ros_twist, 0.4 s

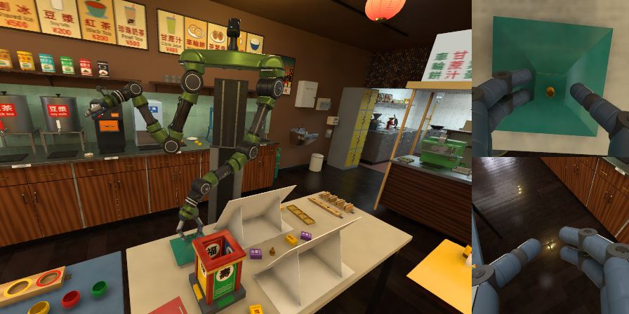R 268 -683 571, 9 -82 -56, -99 -10 0, 20, tips 0 -19 146, 12 18 146, -12 18 146. L 503 -141 69, 27 15 -95, 49 -87 0, 41, tips 0 30 145, 12 -28 146, -12 -28 146. Base. Camera 1263 14 722, -95 3 -31, 1 100 7

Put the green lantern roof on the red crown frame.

right_twist: {linear: {x: 0.000, y: 0.000, z: 0.000}, angular: {x: 0.00, y: 0.00, z: 0.00}}
right_gripper: {position: 0.019}
right_thumb: {thumb_x: 0.000, thumb_y: 0.000, thumb_z: 0.000}
right_index: {index_x: 0.000, index_y: 0.000, index_z: 0.000}
right_middle: {middle_x: 0.000, middle_y: 0.000, middle_z: 0.000}
left_twist: {linear: {x: 0.000, y: -0.001, z: -0.002}, angular: {x: 0.00, y: 0.00, z: 0.00}}
left_gripper: {position: 0.028}
left_thumb: {thumb_x: 0.000, thumb_y: -0.012, thumb_z: 0.000}
left_index: {index_x: 0.000, index_y: 0.013, index_z: 0.000}
left_middle: {middle_x: 0.000, middle_y: 0.014, middle_z: 0.000}
cmd_vel: {linear: {x: 0.000, y: 0.000}, angular: {z: 0.000}}
